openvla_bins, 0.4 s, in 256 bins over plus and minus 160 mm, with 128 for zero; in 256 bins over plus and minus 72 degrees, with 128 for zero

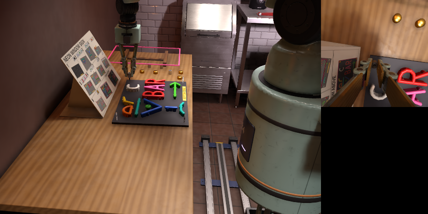R -164 -185 1637, -2 88 48, 100 4 -3, 16. Base. Camera 694, 2 -88 -48

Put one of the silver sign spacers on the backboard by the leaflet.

128 141 135 128 128 128 12 128 128 128
